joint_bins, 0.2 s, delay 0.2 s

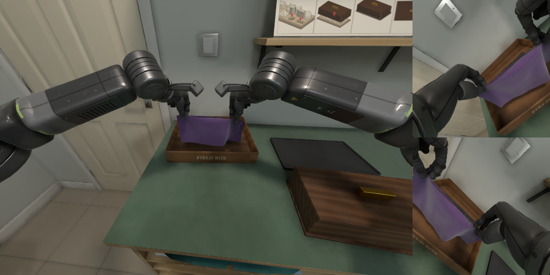R joints 119 34 -87 95 -115 72 -126, 624 -103 181, 25 -1 -97, 95 19 24, 0, tips 17 33 125, 26 47 125, 6 46 125, -10 43 56, -22 42 51. L joints 115 32 -81 94 62 -75 52, 626 86 184, 26 0 -97, -94 21 -25, 0, tips 17 -46 125, 24 -61 125, 9 -59 126, -10 -43 56, -22 -41 51. Torso joints 175. Base. Head 0 26. Camera 177 0 411, 81 0 -59, 0 -100 0

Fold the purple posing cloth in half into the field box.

125 126 127 121 134 128 123 0 128 128 128 128 128 128 128 128 128 128 128 128 128 128 128 125 124 128 120 132 128 124 0 128 128 128 128 128 128 128 128 128 128 128 128 128 128 128 128 128 128 128 128 128
